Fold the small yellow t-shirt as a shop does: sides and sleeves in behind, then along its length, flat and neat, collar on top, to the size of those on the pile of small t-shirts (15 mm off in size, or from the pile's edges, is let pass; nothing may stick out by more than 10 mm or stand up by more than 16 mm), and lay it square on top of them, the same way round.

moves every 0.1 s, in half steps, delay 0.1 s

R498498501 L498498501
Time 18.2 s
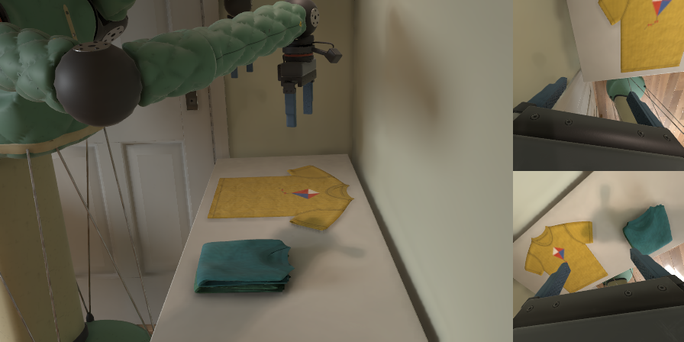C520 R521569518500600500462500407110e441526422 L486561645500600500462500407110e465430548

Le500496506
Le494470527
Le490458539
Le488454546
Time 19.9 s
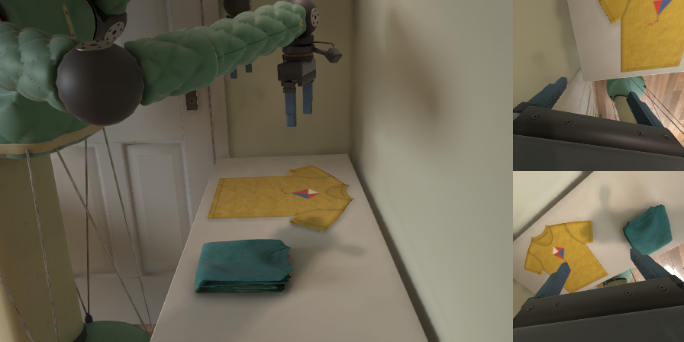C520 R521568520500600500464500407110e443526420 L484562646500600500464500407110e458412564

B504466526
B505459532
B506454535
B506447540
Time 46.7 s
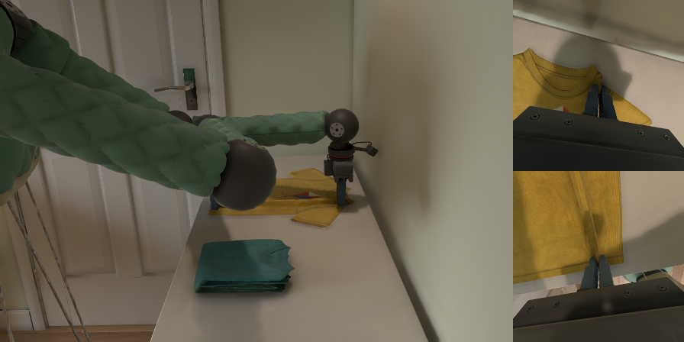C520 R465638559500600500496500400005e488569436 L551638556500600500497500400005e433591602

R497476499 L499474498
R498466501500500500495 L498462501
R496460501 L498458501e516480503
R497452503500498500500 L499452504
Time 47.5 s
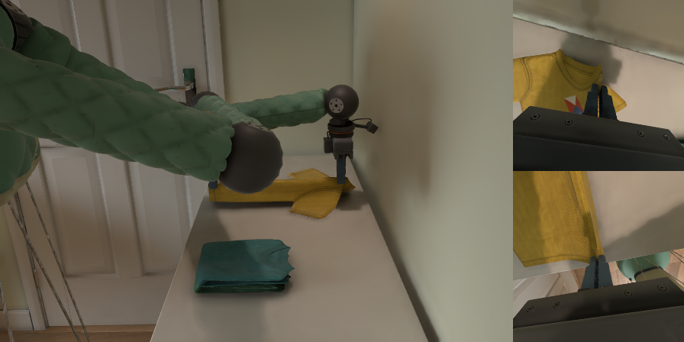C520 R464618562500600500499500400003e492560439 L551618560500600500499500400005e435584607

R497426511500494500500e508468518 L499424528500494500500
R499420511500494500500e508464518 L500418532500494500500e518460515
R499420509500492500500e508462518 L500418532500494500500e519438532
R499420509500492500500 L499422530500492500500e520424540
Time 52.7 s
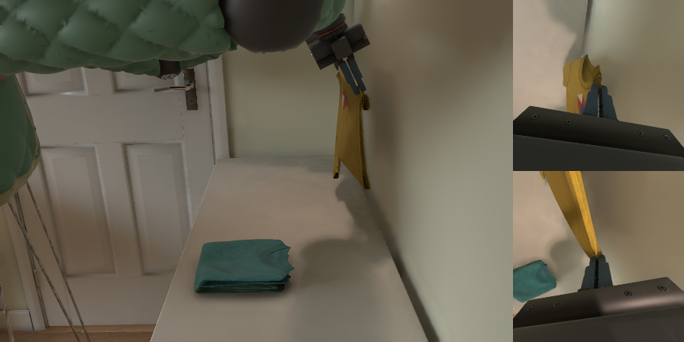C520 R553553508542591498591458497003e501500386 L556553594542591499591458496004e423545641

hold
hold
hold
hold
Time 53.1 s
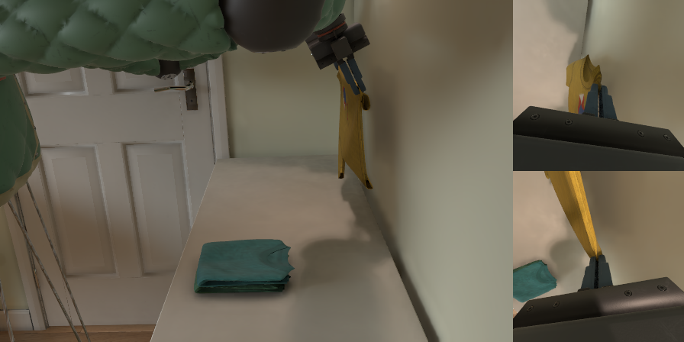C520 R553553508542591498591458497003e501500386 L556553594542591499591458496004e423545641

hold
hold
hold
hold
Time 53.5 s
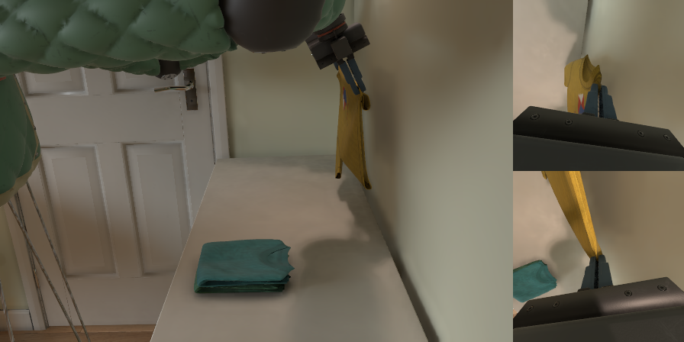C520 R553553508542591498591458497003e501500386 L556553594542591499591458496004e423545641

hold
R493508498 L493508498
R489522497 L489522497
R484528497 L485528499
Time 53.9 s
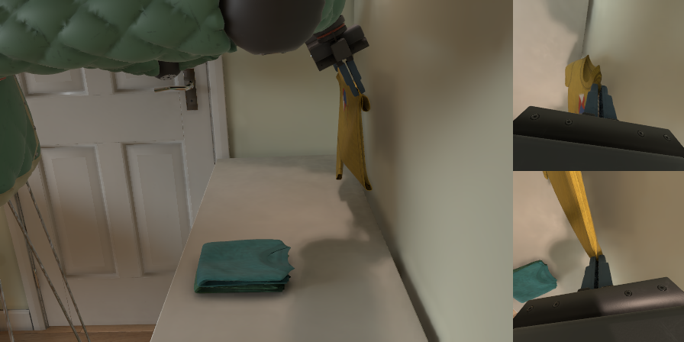C520 R552555508542591498591458497003e501502386 L555555594542591499591458496004e421546641

R482530497 L483526499e492514501
R478530499 L478528499e489512504
R474532498501500497500 L474532498e485514505
R468534498 L468532500
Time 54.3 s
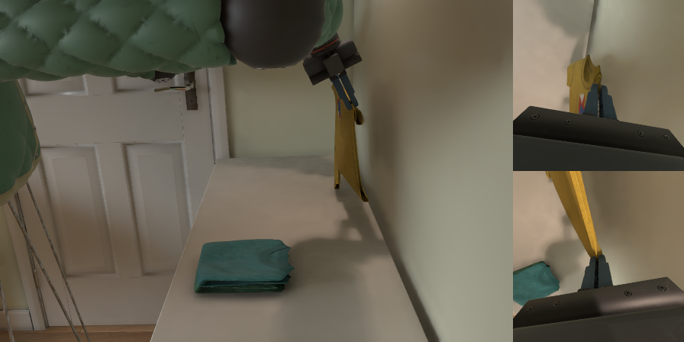C520 R547564508543590498590457497003e501506385 L550564595542591499591458496004e416548644

R464534499 L464532499499498498500
R460536499499500498500e503524508 L460536499
R458538499e503520509 L458536499501500497500
R456536500499498498500 L454536501
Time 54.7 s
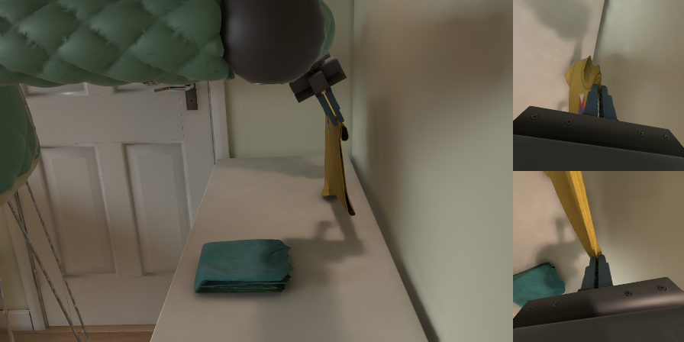C520 R538572509544590498590456497003e501509384 L542572595544590499590456496004e407551648

R451538499499498498500 L451540499499500496500
R449540498501500496500 L449538500499500496500
R447540499501500496500 L447538499499500496500
R448538501499500496500 L448536501501500496500
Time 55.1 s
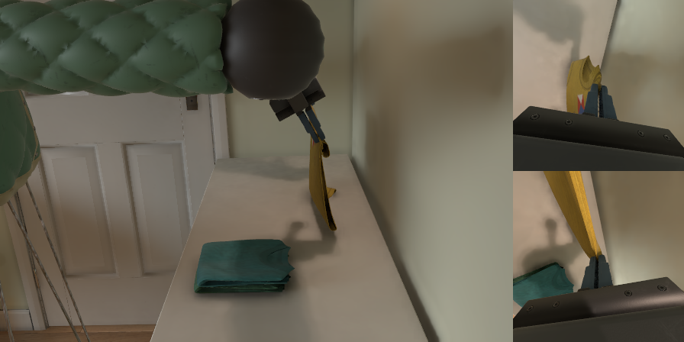C520 R529580509546589498589454497003e501515384 L532580595546589499589454497004e396553652

R447540499499500496500 L448540501
R447542499e502526512 L449540500499500498500
R449540498501500496500 L449540498499500496500e456500513
R451540499 L449538500501500496500
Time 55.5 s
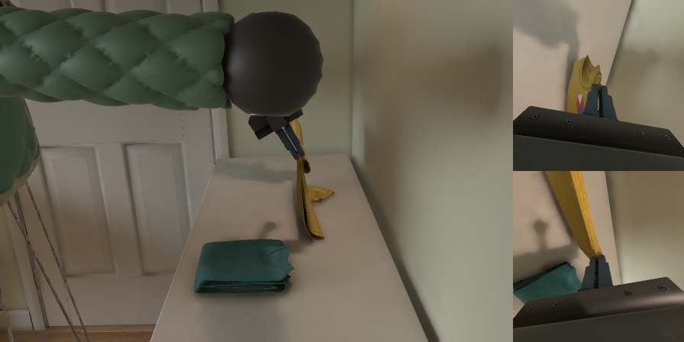C520 R516591509549587498587451497003e501519386 L520591596549587499587451497004e383553656

R453538499499500496500 L452536501501500496500
R453540499499500496500 L453540499
R451542499501500496500 L453540499499500496500
R451544499501500496500 L452542501501500496500
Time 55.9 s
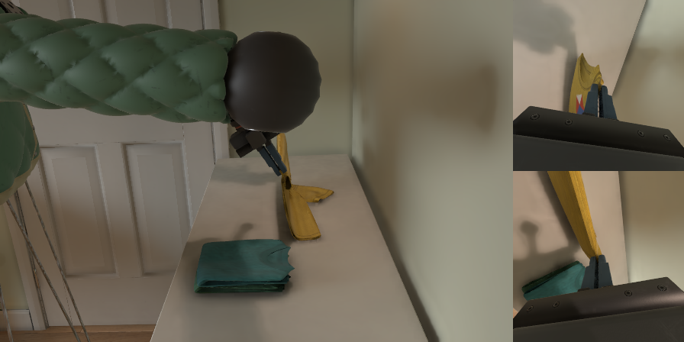C520 R506600510551586498586448497003e501526389 L510600596551586498586449497004e373551659

R451544499501500496500 L451544499501500496500
R453546499499500496500 L451544499501500496500
R451546499498500494500e499534530 L451546499501500496500
R449546500500500494500e499534528 L452546501500500494500
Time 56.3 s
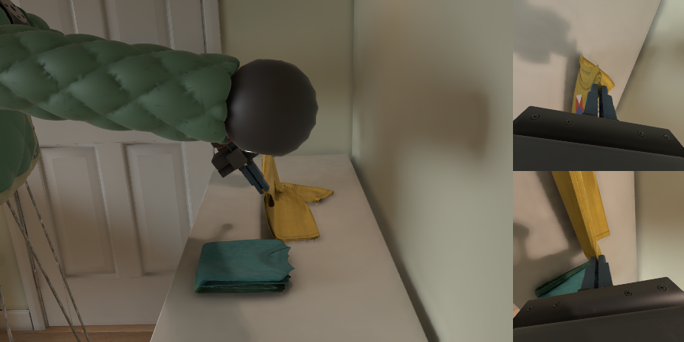C520 R497610510554584497584446497003e500534394 L501609597554584499584446497004e363549661

R451546499501500496500e496538525 L451546499
R453546499501500496500e494542525 L449544500499500496500
R453542499500500494500e494540527 L454542501500500494500
R455542498e494536527 L456540500
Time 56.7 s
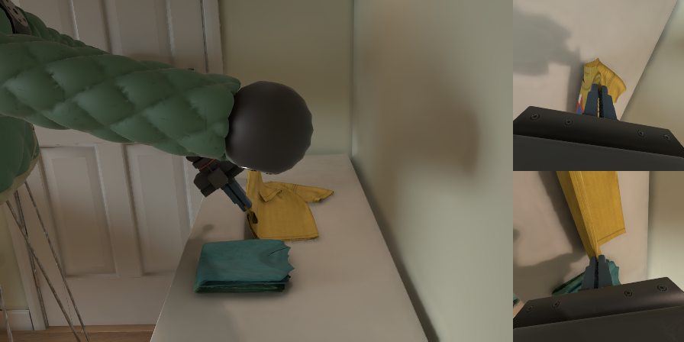C520 R486621510558582498581442497003e499542399 L489621597558582499582442497004e354546663

R458538499499500496500 L458536499501500496500
R460534499500500494500 L458534501501500496500
R462530500 L460530501499500496500
R464524499501500496500 L464524499499500496500
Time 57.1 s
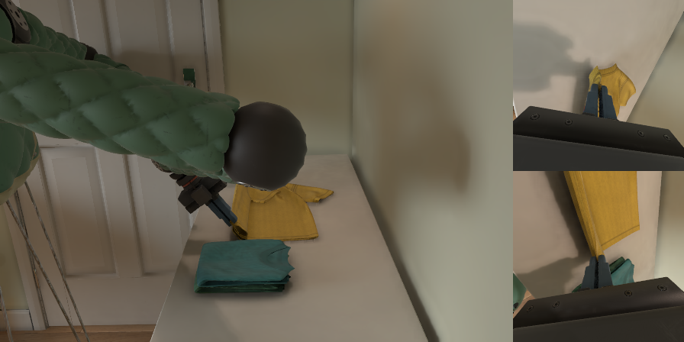C520 R477629511560580497580440497003e498549403 L481629598560580498580440497004e348543664

R468520500501500496500 L468518498501500496500
R470518497499500496500 L470516499501500496500
R474514498499500496500 L474514498501500496500
R477510499501500496500e498510520 L477510499
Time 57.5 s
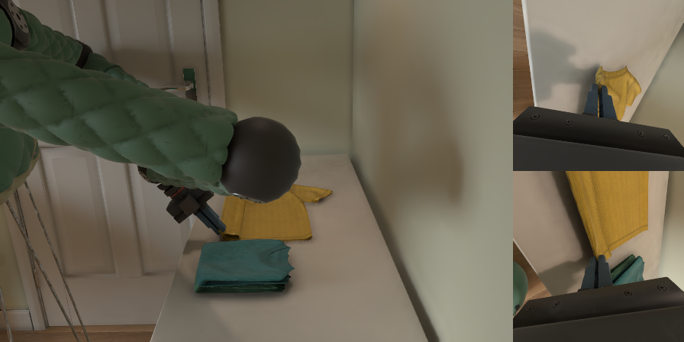C520 R472633511562578497578438497003e496554407 L475632598562578498578438497004e345541664

R478508499501500496500 L477508499499500498500
R480506498 L479506501499500496500
R482504497499500498500 L482504497
R489500497 L489500497
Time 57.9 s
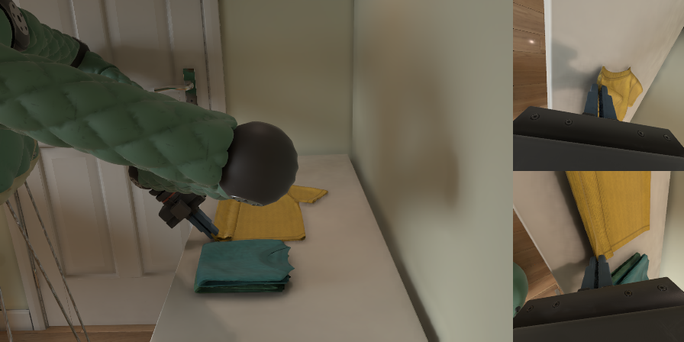C520 R468635511564577497577436497003e496556410 L471635598564577498577436497004e342539664

L496496499502500499500
R499498498 L499496498
hold
hold
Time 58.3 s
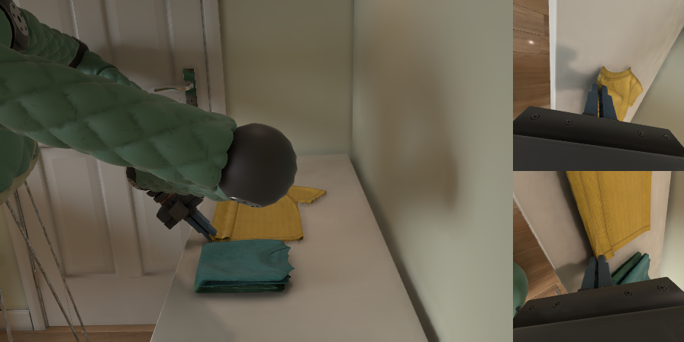C520 R468635511564577497577436497003e496557410 L471635598564577498577436497004e342539664

L497496499
hold
hold
R500498500
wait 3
R497496497499500498510 L497496499500500500506
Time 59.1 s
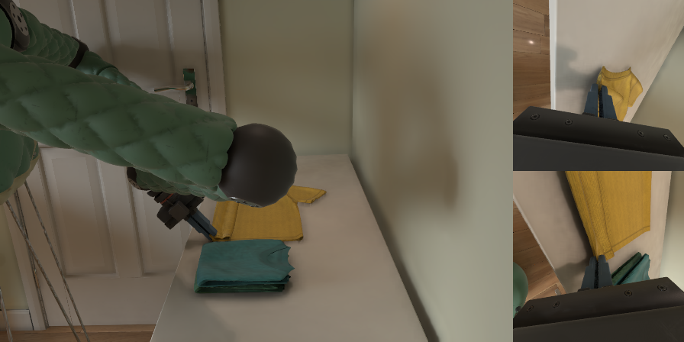C520 R468635511564577497577436497003e496557410 L471635598564577498577436497004e342539664

R497496497499500498507
hold
R500498500500500500496
hold
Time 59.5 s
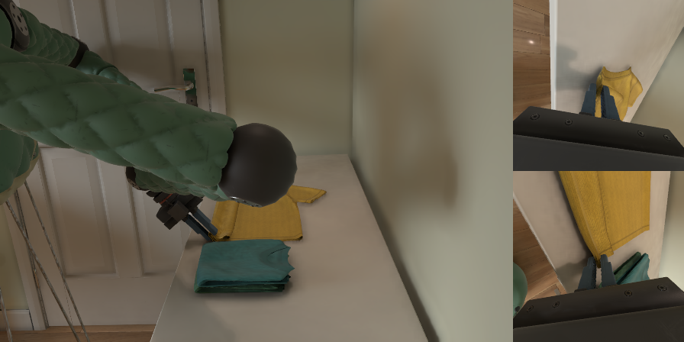C520 R468635511565576497576435498009e496557411 L471634598564577498577436497010e342539665

hold
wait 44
R497496497502500499512 L499496498500500500510
hold
R499498498500500500500
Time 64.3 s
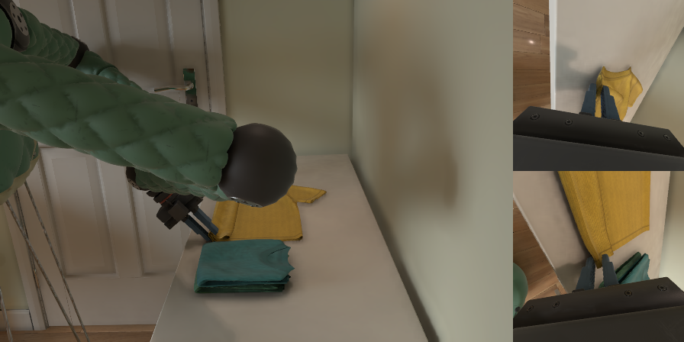C520 R468635511565576497576435497021e496557410 L471634598564577498577436497020e342539665

hold
hold
hold
R495496497 L495496497
R493496498 L493496498
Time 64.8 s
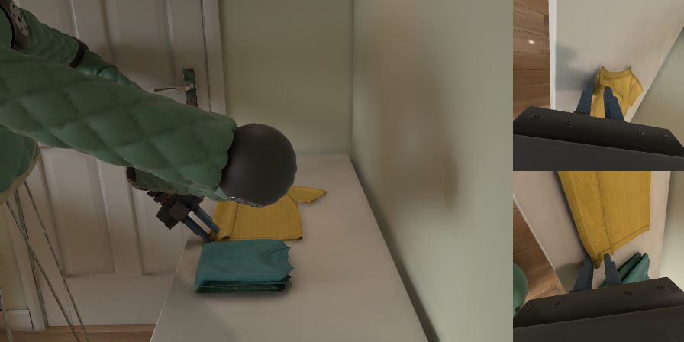C520 R467635511564576497576435497021e496557411 L471634598564577498577436497020e342539665

R487494498 L487494498
R480492498 L480492498
R475488500 L475488500
R470486499 L470484499
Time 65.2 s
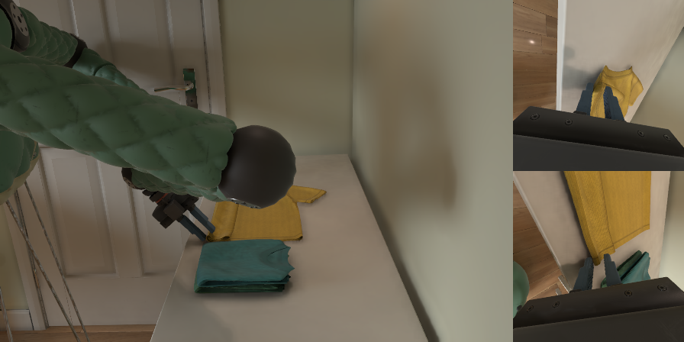C520 R463633512564576497576435497021e495558412 L466633598564577498577436497020e340535665

R472482499 L472480499
R477480499e501498515 L476478497
R482476497501500504503e503490508 L483476499501500502503
R489472497501500510500 L489472497501500508500
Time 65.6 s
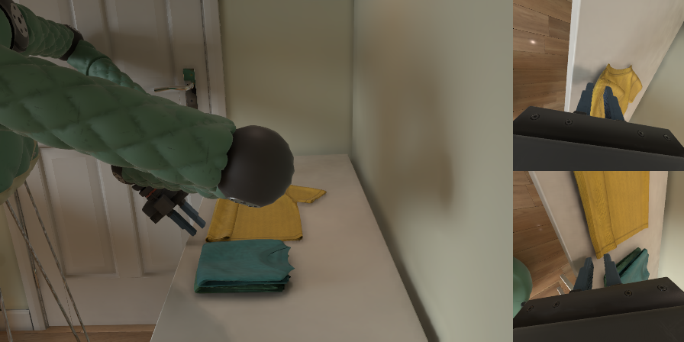C520 R459629512564577498577436497021e495558414 L462629598563577498577437497022e338528666

R493468498501500515506 L493468498501500515505
R495462497501500515500 L494462500501500516500
R496458499501500515504 L495456497501500515503
R496454499501500515500 L495452497501500515500
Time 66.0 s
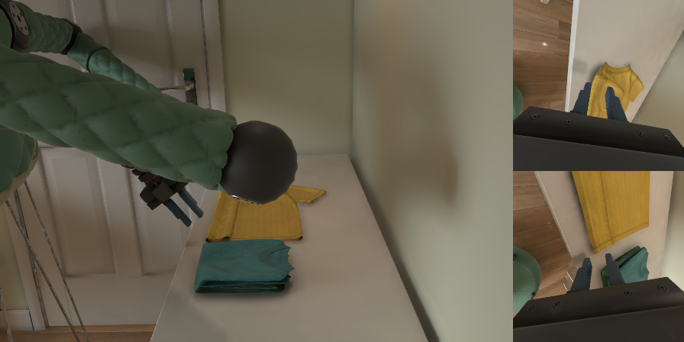C520 R458622512555584498584445497031e496555410 L461622598555584499584445497030e338523667

R497462499500500513500 L497462497500500513500
R497480499 L497480497
hold
hold
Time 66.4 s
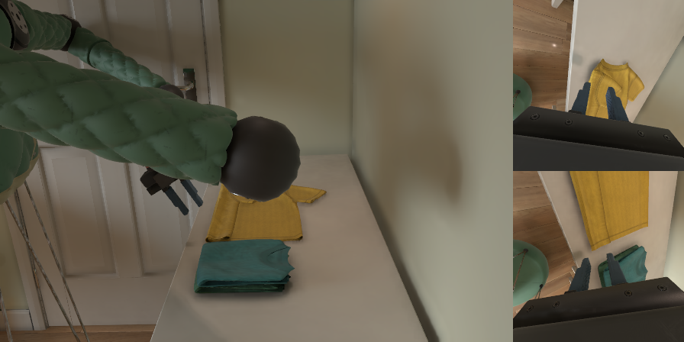C520 R458617512550587498587450497031e497553408 L461617598550587498587450497030e338522667

hold
R527498498500500506500 L535496486502500506500
R556498496502500512500e506478460 L572496476502500512500e563606488
R568498496502500514500 L587498469501500515500
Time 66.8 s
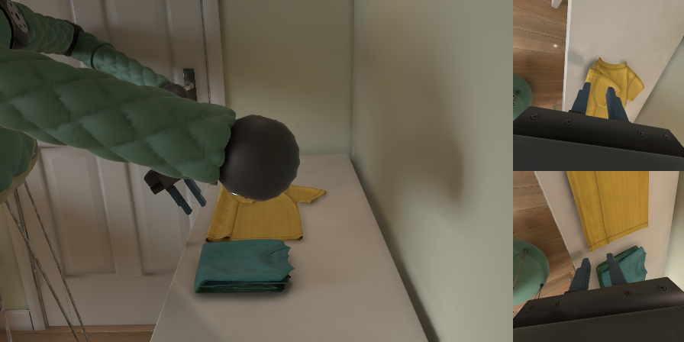C520 R465617512545589498589455497031e497551403 L471617595545589499589455496030e345533666

R567498499501500515500 L584494472501500515503
R561498499501500515500 L577494472501500515500
R554496499502500512503 L573494474500500513500
R554496497500500513500 L570494475500500513500
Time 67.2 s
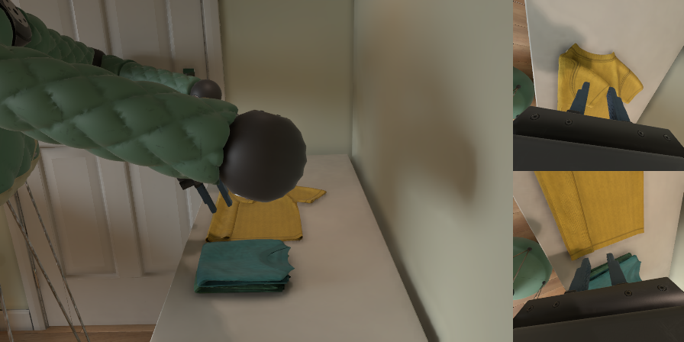C520 R477618512536593498593464496031e497548395 L486617590536593498593464496033e362552661

R554496497501500515500e501486478 L568496477502500514500
R552498498502500514500 L566496478502500514500
R550498498502500514500 L565496479501500515500
R546498498501500515500 L563496479500500513500e588534460
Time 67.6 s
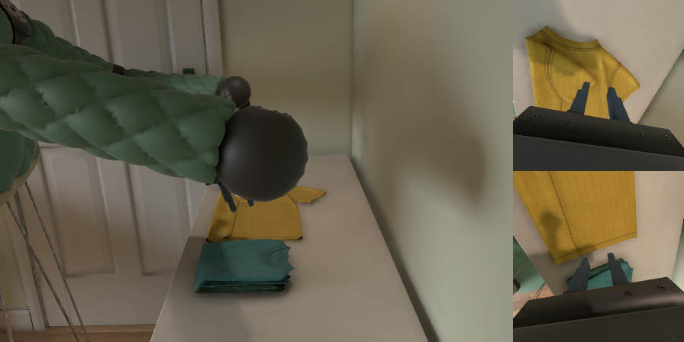C520 R491618512524597499597476496034e497546389 L503617585524597499597476496033e380564653

R543498496501500515500 L559496481502500512500
R539496498501500515500 L553494482502500514500
R537498498502500512500 L551496483501500515500
R537502498501500510500 L549500484501500510500
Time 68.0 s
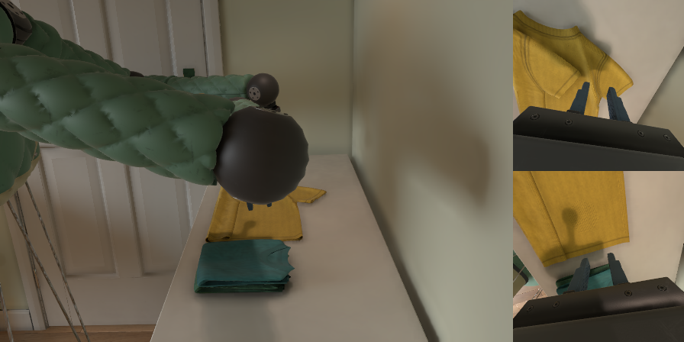C520 R499618511515599499599485496034e497545387 L514617582514599499599486496033e396568645

R537508496501500508500 L549508484501498508500
R535514497500500506500 L549514484500500506500
R535520497500500506500 L549522484502500506500
R535526497500500506500 L546526487502500506500
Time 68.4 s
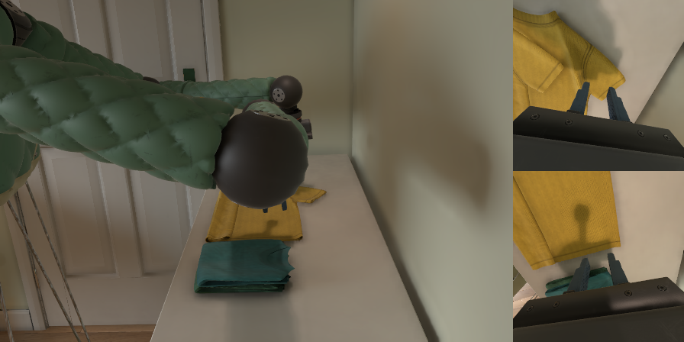C520 R508622511508600499600492496034e496546387 L526621578508600500600492496033e408572637

R533530498500500506500e498516513 L544532486500500506500
R527530498502500506500e498514513 L538534487500500506500
R522530497503500508500 L532534487502500506500
R516528497501500508500 L523528492502500506500
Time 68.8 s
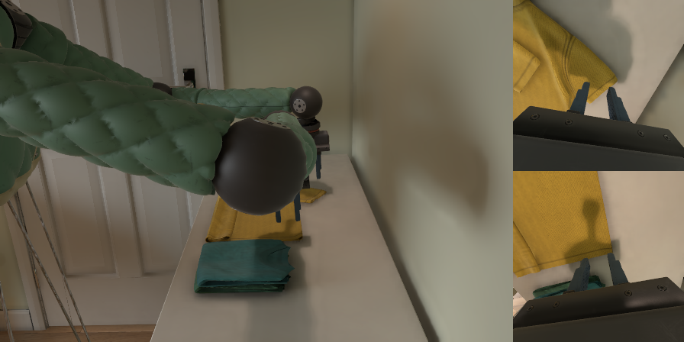C520 R514629511503600500600497496034e496549388 L534628576503600500600497496033e417575630

R509526497500500506500 L513526494500500506500e533508472
R502524499 L505524496
R499522498 L499522498
R499518498 L497518499
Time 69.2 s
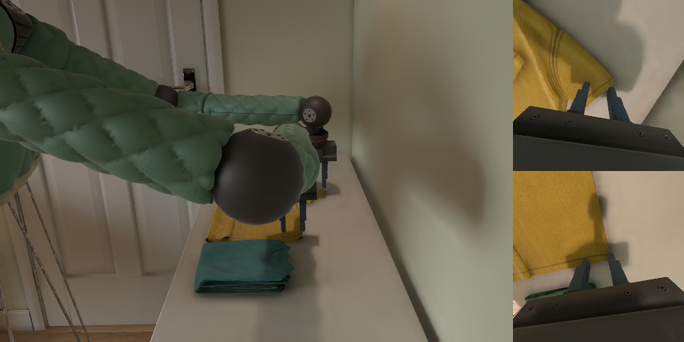C520 R515635511500600500600500496034e495553389 L536635576500600500600500496033e420577627

R499514498 L497514499
R497512499 L499512498
R499508496 L499508498
R499504496 L499502498
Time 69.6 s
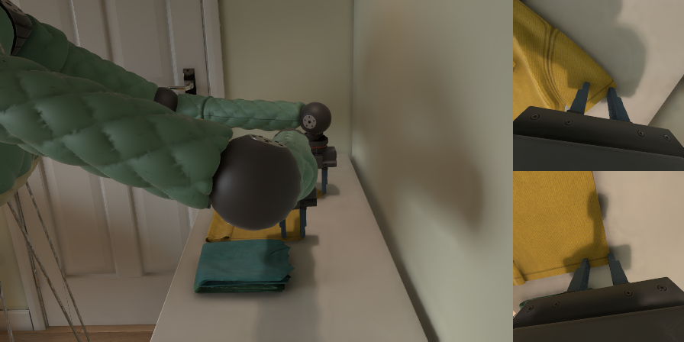C520 R515638511500600500600500496034e494554389 L536638576500600500600500496033e419578626

R497502499 L497500499
R497500499
hold
hold
R497500499500500500497 L499498498500500500497
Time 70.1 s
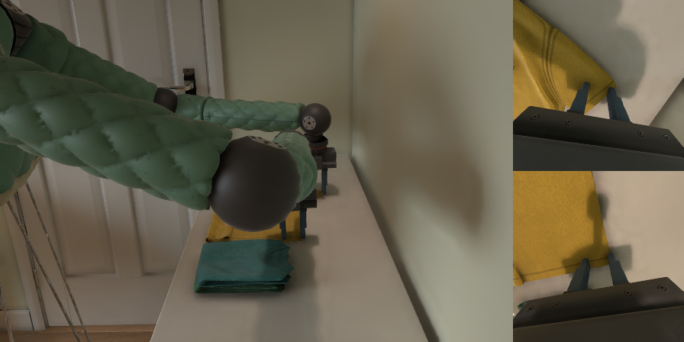C520 R515638511500600500600500496033e494554389 L536638576500600500600500496033e419578626

R495500497500500500492 L497498499500500500493
hold
R495500497 L497498499500500500497
R493500498 L497498499500500500490
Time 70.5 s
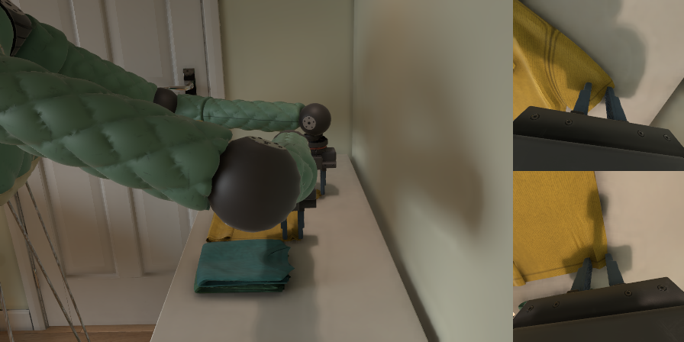C520 R515638511500600500600500496026e494555389 L536638576500600500600500496023e419578626

R493500498500500500495 L496498499502500499497
L495498497502500499506
R495500497500500500497 L497498497500500500504
L497498499500500500496
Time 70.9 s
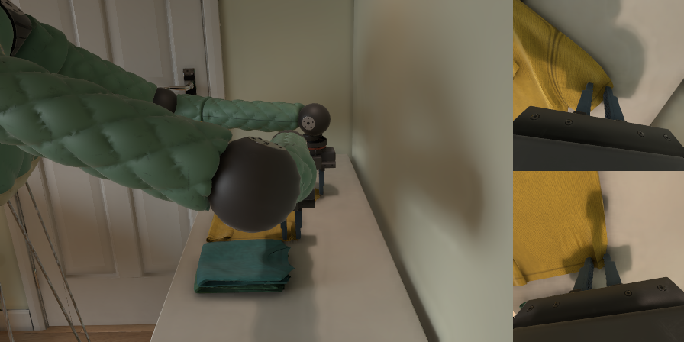C520 R514638511500600500600500496018e494555389 L535638576501600500600499496022e419578627

R495500497500500500497 L497498499500500500492
hold
R495500497500500500497 L497498499
R493500498
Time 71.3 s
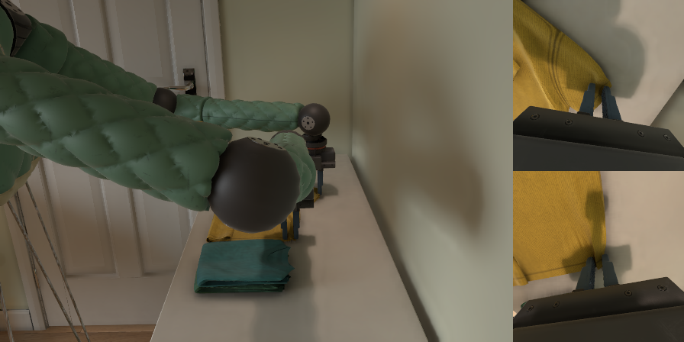C520 R513638511500600500600500496012e494555389 L535638576500600500600500496014e419578627

R493500498500500500497 L496498499500500500496
hold
R496500499 L497500499500500500497
R494500500 L497500497
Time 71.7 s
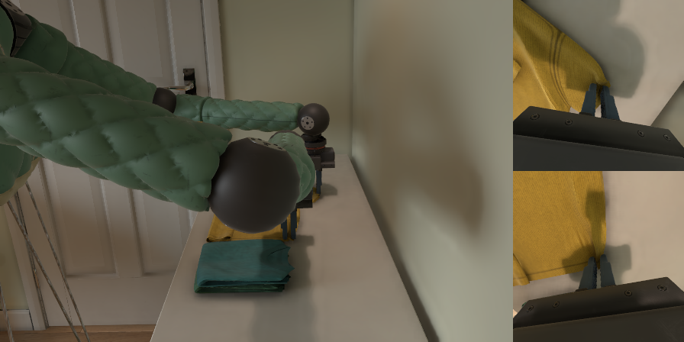C520 R513638511500600500600500496008e494555389 L535638576501600500600499496005e418578627

R493500498500500500497
L497498499
R495500497502500499503 L496498499
R495500497502500499495 L497500499501500502495
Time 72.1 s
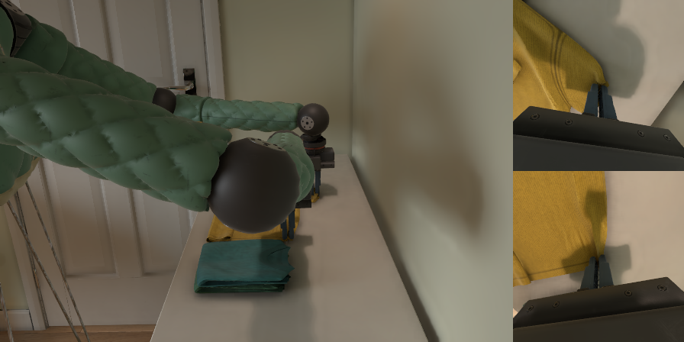C520 R512638511501600500600499496005e494555389 L535638576501600500600499496005e418578627

hold
hold
L497498499
hold
